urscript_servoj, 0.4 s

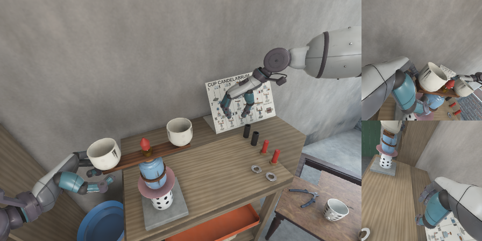R joints 103 65 -97 92 102 -47 -22, 742 -366 229, 0 0 -100, 73 68 0, 40, tips 21 28 153, 33 88 155, 9 88 154. L joints 46 29 -9 88 92 -71 22, 748 165 290, -25 -90 -37, -96 27 -1, 36, tips 23 -19 142, 23 -97 143, 9 -54 93. Torso joints 534. Camera 374 142 652, 69 -41 -59, -57 -82 -10
servoj([1.8031, 1.1300, -1.6983, 1.6051, 1.7845, -0.8117, -0.3800]) # right
rq_move(170) # right
set_thumb([0.021, 0.028, 0.153]) # right
set_index([0.033, 0.088, 0.155]) # right
set_middle([0.009, 0.088, 0.154]) # right
servoj([0.8093, 0.5052, -0.1553, 1.5421, 1.6120, -1.2447, 0.3843]) # left
rq_move(178) # left
set_thumb([0.023, -0.019, 0.142]) # left
set_index([0.023, -0.097, 0.143]) # left
set_middle([0.009, -0.054, 0.093]) # left
set_torso([0.534])

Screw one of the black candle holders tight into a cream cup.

servoj([1.6634, 1.0946, -1.6061, 1.3121, 2.0725, -0.9514, -0.9740]) # right
rq_move(168) # right
set_thumb([0.021, 0.027, 0.153]) # right
set_middle([0.009, 0.089, 0.154]) # right
servoj([0.8111, 0.5053, -0.1545, 1.5426, 1.6132, -1.2453, 0.3843]) # left
rq_move(177) # left
